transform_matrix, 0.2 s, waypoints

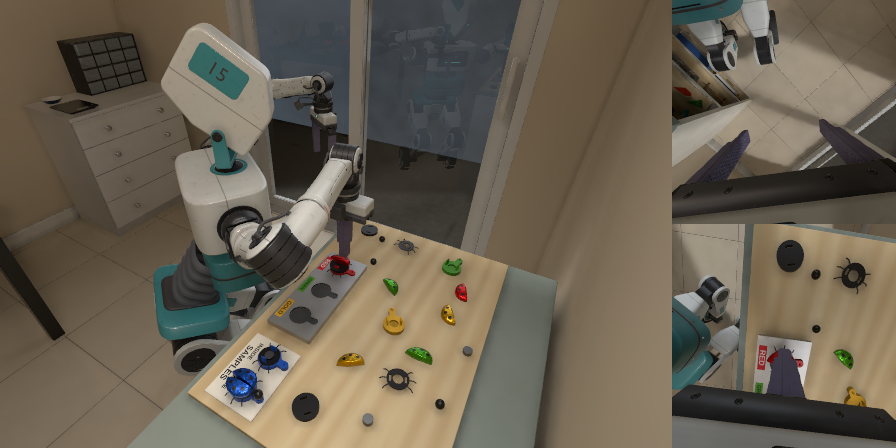R 276 -304 67, 0 0 -100, 56 -83 0, 0. L 440 201 89, 0 0 -100, 0 100 0, 128. Base. Camera -49 -956 672, 34 74 -58, 91 -42 -1
right matrix: 0.830 0.558 -0.002 0.276 0.558 -0.830 -0.002 -0.304 -0.003 0.001 -1.000 0.067; gripper: 0.000
left matrix: -1.000 0.000 0.000 0.440 0.000 1.000 0.000 0.201 0.000 0.000 -1.000 0.089; gripper: 0.128
base: 0.000 0.000 0.000

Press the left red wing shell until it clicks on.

right matrix: 0.830 0.557 -0.002 0.276 0.557 -0.830 -0.002 -0.304 -0.003 0.000 -1.000 0.064
